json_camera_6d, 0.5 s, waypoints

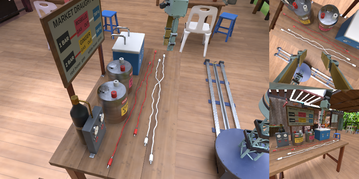R 195 -265 991, -7 81 58, -13 -59 80, 71. Camera 851, 1 -73 -68
{"arm": {"position": [0.195, -0.265, 0.991], "rotation": [-0.989, 0.017, -0.144, -0.126, -0.588, 0.799], "gripper": 0.071}}

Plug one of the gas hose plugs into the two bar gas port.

{"arm": {"position": [0.117, -0.086, 0.957], "rotation": [-0.814, 0.143, -0.563, -0.565, -0.420, 0.710], "gripper": 0.034}}
